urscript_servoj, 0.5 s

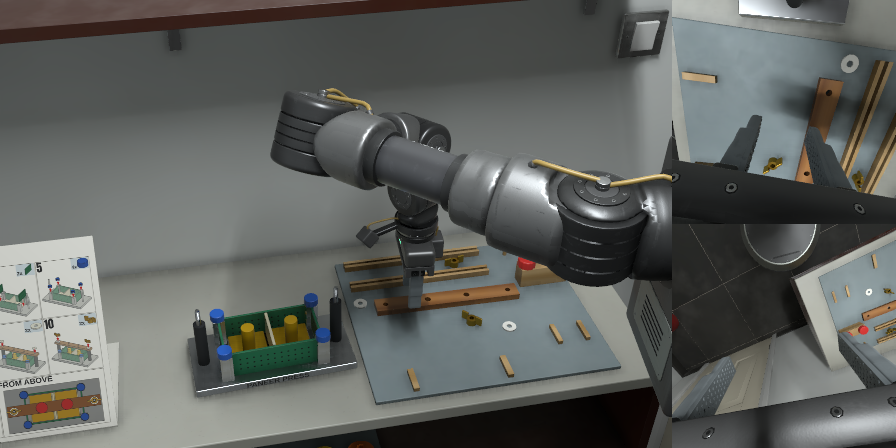R joints 155 5 -125 119 -34 45 -154, 381 -62 450, 0 0 -100, 0 100 0, 110. L joints 93 60 -119 111 -65 -8 55, 427 422 99, 0 1 -100, 99 10 0, 47. Torso joints 847. Base. Camera -712 527 1066, 81 2 -59, 1 -100 -1
servoj([2.7063, 0.0957, -2.1880, 2.0756, -0.5900, 0.7847, -2.6901]) # right
rq_move(0) # right
servoj([1.6195, 1.0463, -2.0747, 1.9342, -1.1300, -0.1412, 0.9565]) # left
rq_move(145) # left
set_torso([0.847])
set_base([0.000, 0.000, 0.0000])

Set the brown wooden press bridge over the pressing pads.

servoj([2.7075, 0.0954, -2.1862, 2.0752, -0.5898, 0.7861, -2.6885]) # right
servoj([1.4951, 0.7766, -2.0254, 1.6766, -1.0688, -0.1056, 1.0643]) # left
rq_move(144) # left
set_base([0.000, 0.000, 0.0001])
